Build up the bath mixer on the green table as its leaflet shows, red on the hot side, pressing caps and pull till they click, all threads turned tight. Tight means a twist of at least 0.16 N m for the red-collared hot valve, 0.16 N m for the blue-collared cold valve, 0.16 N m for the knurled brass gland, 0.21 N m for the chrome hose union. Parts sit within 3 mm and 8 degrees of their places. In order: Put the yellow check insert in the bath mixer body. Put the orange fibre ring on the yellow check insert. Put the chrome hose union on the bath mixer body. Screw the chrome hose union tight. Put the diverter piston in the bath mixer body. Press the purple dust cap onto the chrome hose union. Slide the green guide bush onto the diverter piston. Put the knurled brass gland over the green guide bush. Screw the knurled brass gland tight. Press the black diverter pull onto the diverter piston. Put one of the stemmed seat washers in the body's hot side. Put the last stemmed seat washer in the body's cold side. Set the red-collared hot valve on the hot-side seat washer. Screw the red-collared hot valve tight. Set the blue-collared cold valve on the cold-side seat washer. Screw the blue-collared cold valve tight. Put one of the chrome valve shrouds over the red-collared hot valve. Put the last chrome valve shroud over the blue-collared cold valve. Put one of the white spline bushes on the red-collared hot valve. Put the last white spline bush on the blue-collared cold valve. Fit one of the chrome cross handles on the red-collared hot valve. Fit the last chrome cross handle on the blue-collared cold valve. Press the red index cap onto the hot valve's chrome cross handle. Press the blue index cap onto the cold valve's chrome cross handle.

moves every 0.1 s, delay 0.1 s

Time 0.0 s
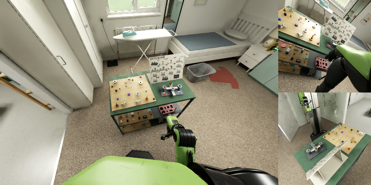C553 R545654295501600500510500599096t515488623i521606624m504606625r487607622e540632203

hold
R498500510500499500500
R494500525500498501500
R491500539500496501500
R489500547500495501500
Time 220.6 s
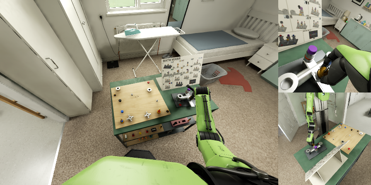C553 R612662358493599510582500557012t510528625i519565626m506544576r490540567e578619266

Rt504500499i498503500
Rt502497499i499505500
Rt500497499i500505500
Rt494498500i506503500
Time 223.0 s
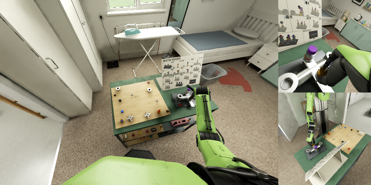C553 R612662358493599510582500557016t516526625i514569626m506544576r490540567e578619266

Rt483505500i515495500
Rt484508500i514492500
Rt493509499i508492499
Rt502510499i500491499
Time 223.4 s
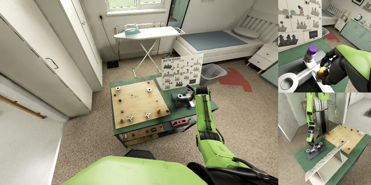C553 R612662358493599510582500557012t500528625i530567626m506544576r490540567e578619266

Rt508510499i495491498
Rt509507500i494493499
Rt508506500
Rt508505500i495495499
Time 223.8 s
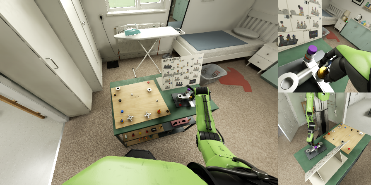C553 R612662358493599510582500557003t500534625i529560625m506544576r490540567e578619266

Rt510505499i495496498
Rt511505499i494496498
Rt512506498i493496497
Rt512507498i492495498
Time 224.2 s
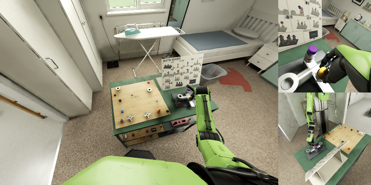C553 R612662358493599510582500557007t503531625i526563626m506544576r490540567e578619266

Rt513507498i493494498
Rt512508498i494493498
Rt509500500i496501500
Rt507498500i497503500
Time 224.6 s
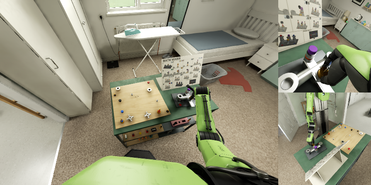C553 R612662358493599510582500557012t510528625i517566626m506544576r490540567e578619266

Rt506497500i499505500
Rt499497500i501504500
Rt492499500i508501500
Rt485503500i514497500
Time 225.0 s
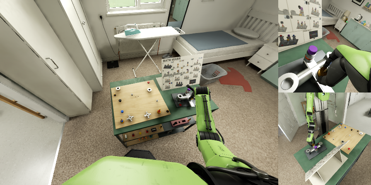C553 R612662358493599510582500557017t516525625i515571626m506544576r490540567e578619266

Rt483508500i515492500
Rt489509500i510492500
Rt498509500i502491499
Rt505510499i496491498
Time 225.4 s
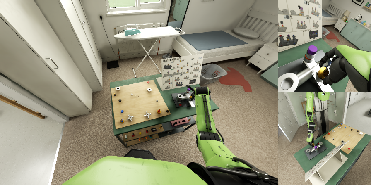C553 R612662358493599510582500557009t498530625i531565626m506544576r490540567e578619266

Rt508510500i495491498
Rt508506500i496495499
Rt508505500i496495499
Rt509505499i495496498
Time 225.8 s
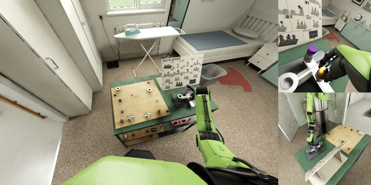C553 R612662358493599510582500557002t500535625i529560626m506544576r490540567e578619266

Rt510504499i495496498
Rt511504499i494496498
Rt512504499i494496498
Rt513505499i494496498
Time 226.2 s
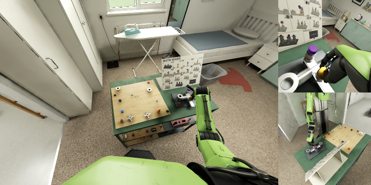C553 R612662358493599510582500557005t501533624i526562626m506544576r490540567e578619266

Rt514506499i495495498
Ri495494498
Rt507507499i498494498
Rt504501499i499500499
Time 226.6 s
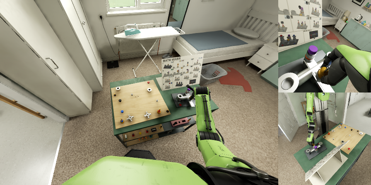C553 R612662358493599510582500557011t508529625i520566626m506544576r490540567e578619266

Rt502496500i500505500
Rt503496500
Ri499504500
Rt503498500i498502500
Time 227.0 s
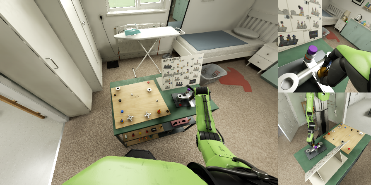C553 R612662358493599510582500557016t511526624i519570626m506544576r490540567e578619266

Rt503499500i497501500
Rt499500500i501500500
Rt500499500i500499500m500500499
Rt502499500i499499500m500499498r500500499
Ri497499500
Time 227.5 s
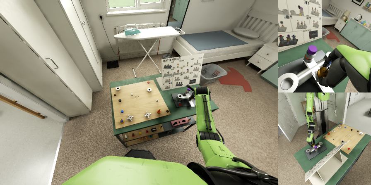C553 R612662358493599510582500557019t512524625i517571626m506544576r490540567e578619266

Rt502506500i498496500
Rt500506500i499495500
Rt500505500i500494500
Rt500502499i500498499
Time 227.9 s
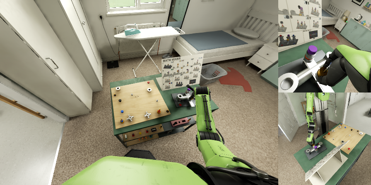C553 R612662358493599510582500557014t515527625i515568626m506543574r490540566e578619266

Rt501508498i501492498m500500499r500500499
Rt501515496i502486496m500500497r500500497
Rt502518495i503483495
Rm500500497r500500497
Ri502484495m500500497r500500497
Rt500511497i500489497m500500497r500500497
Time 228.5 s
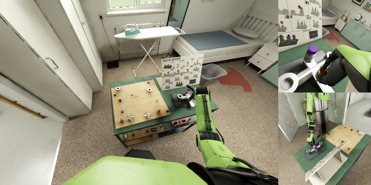C553 R612662358493599510582500557011t516529624i516566625m506543571r490540563e578619266

Rt500507498i500493498m500500497r500500497
Rt501514496i502487496m500500502r500500502
Rt500499500i501501500m500500504r500500504
Rt499496500i501505500m500500505
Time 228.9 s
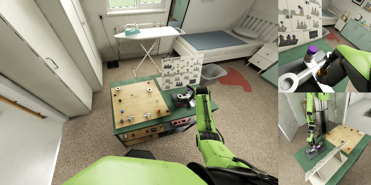C553 R612662358493599510582500557012t515528624i516567625m506543571r490540562e578619266

Rt495497500i506504500r500500503
Rt488500500i511500500m500501503r500500502
Rt485505500i515494500r500500502
Rt487508500i512492500m500501502r500500502
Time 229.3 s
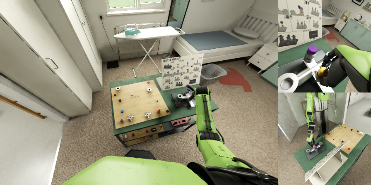C553 R612662358493599510582500557016t507525624i524570625m506544574r490540565e578619266

Rt496510500i504490499r500500502
Rt507514499i495487497m500500501
Rt514517498i491483495m500500501r500500501
Rt516512499i492488496m500500501
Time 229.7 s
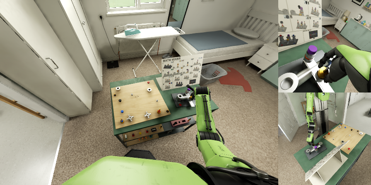C553 R612662358493599510582500557002t500534625i530559624m506544576r490540568e578619266

Rt515511498m500500501r500500501
Rt516512497i493488495
Ri493488495
Rt517513496i493487494m500500501
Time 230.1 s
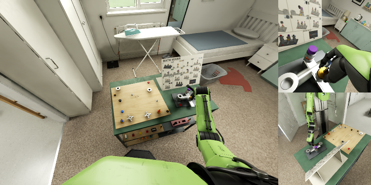C553 R612662358493599510582500557004t502533624i528560625m506544577r490540568e578619266

Rt518514495i493487494
Rt518515495i493486494
Rt518516495
Rt518517495
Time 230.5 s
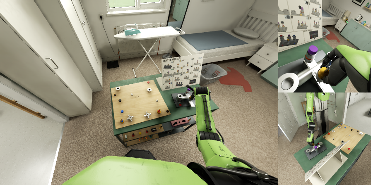C553 R611662358493599510582500557008t503531623i521564625m506544578r490540568e578619266

Rt513498501i496503500
Rt513495501i496506500
Rt512494501i497506500
Rt500497500i502503500r500500501
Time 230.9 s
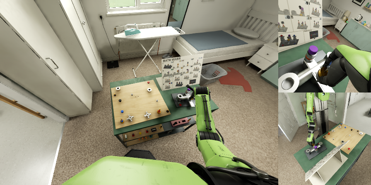C553 R611662358493599510582500557015t515526624i516569625m506544578r490540568e578619266

Rt491500500i509500500
Rt485505500i514496500
Rt485508500i514493500
Rt492509500i508492500
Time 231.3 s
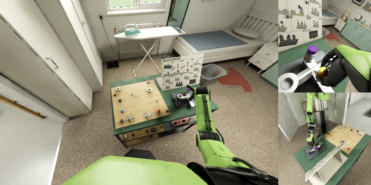C553 R612662358493599510582500557014t504527625i527568625m506544578r490540569e578619266

Rt503512499i499488498
Rt512516498i492484495
Rt514517497i491483494
Rt515511499i493488496
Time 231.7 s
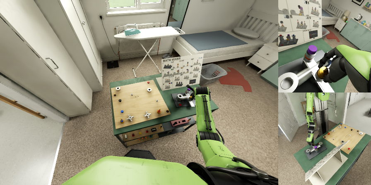C553 R612662358493599510582500557002t501534625i530559625m506544578r490540569e578619266

Ri493488496
Rt515511498i492488495
hold
Rt515514496i493488494
hold
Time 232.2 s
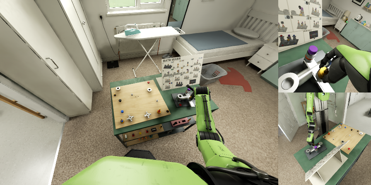C553 R612662358493599510582500557005t503532625i527560625m506544578r490540569e578619266

Rt516515495i494487494
hold
Ri495486495
Rt503498500i499504500
Rt502495500i500507500
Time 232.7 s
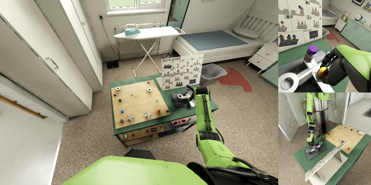C553 R612662358493599510582500557008t505531624i524562625m506544578r490540569e578619266

Ri502506500
Rt498499500i505502500
Rt494503500i507497500
Rt492506500i508495500
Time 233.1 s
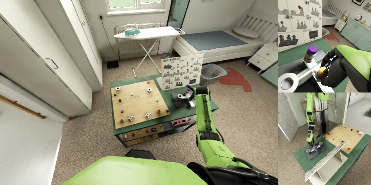C553 R612662358493599510582500557015t505526624i527568625m506544578r490540569e578619266

Rt494507501i505494500
Rt501509500i499492499
Rt510514499i493486497
Rt514517497i490483495
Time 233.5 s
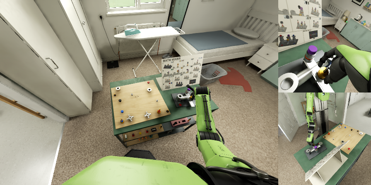C553 R612662358493599510582500557005t498533625i532562625m506544578r490540569e578619266

Rt516511499i493488496
hold
hold
Rt514512498i494488495
hold
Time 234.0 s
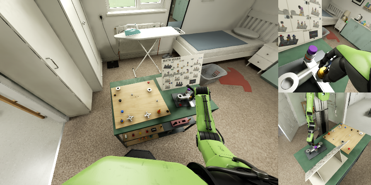C553 R612662358493599510582500557004t503533625i529559625m506544578r490540569e578619266

Rt514513497i493488495
hold
Ri494488495
Rt514514497i495488495
Rt510516496i496487494
Rt505508499i499495498
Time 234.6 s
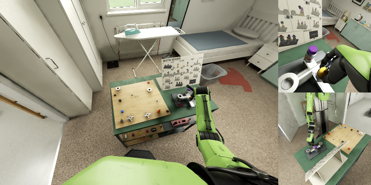C553 R612662358493599510582500557006t503532624i526561625m506544578r490540569e578619266

Rt499499500i503503500
Rt499496500i503505500
Rt502495500i499507500
Rt507494500i493507500
Rt511495500i489505500
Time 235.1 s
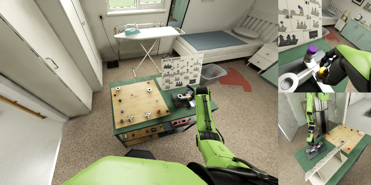C553 R612662358493599510582500557013t503528624i528567625m506544578r490540569e578619266

Rt511496500i490503500
Rt499500500i500499500m500500499
Rt502499500i497500500m500500497r500500497
Rt502499500i497500500
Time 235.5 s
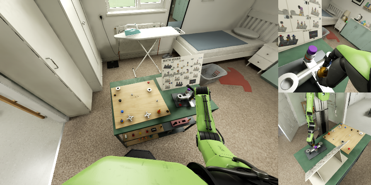C553 R612662358493599510582500557018t511524624i519570625m506544577r490540569e578619266

Rt504495500i496504500
Ri498503500
hold
hold
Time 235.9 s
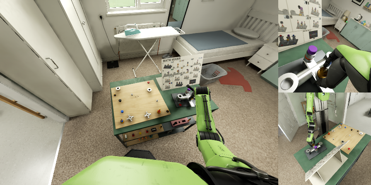C553 R612662358493599510582500557024t515520624i515573625m506544575r490540566e578619266

R500498500
R499486500500501500500
R500472500500503500500
R500465500500503500500
R500468500500503500500
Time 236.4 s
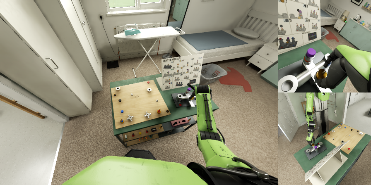C553 R612656358493599510584500555024t515519624i515573625m506544575r490540566e579619266

R500480500
hold
hold
hold
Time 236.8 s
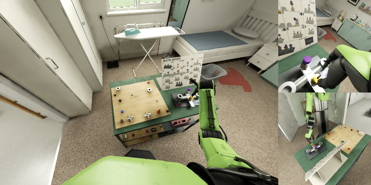C553 R612648358494599511585500553024t515519624i515573625m506544575r490540566e581617268

R499500500
hold
B500500507
B500500519
B500500534
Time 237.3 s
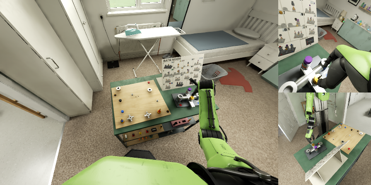C553 R611648358494599511585500553024t515519624i515573625m506544575r490540566e581617268

R499500501 B500500546
B500500557
R499499501 B500500567
R499499501 B500500574
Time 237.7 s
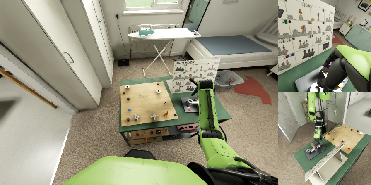C553 R611648358493599511585500553024t515519624i515573625m506544575r490540566e582617266

B500500578
R499500500 B500500580
B500500579
B500500575
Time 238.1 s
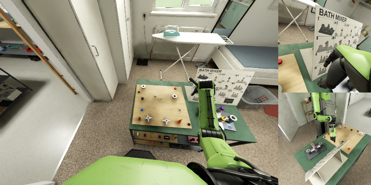C553 R611648358493599510585500553024t515519624i515573625m506544575r490540566e582617266

B500500569
B500500561
B500500550
R501500499 B500500537
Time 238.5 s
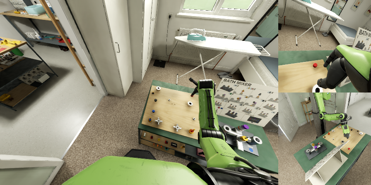C553 R611648358493599510585500553024t515519624i515573625m506544575r490540566e581617267

B500500524
B500500511
R501500499
hold
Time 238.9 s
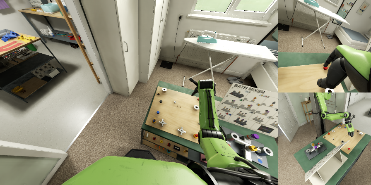C553 R612648358494599510585500553024t515519624i515573625m506544575r490540566e581617268

R500500500
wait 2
R500500500500500500500t500499500i500502501m500499500
Rt500493501i501509502m499500509
Rt500481501i503520501m498513533
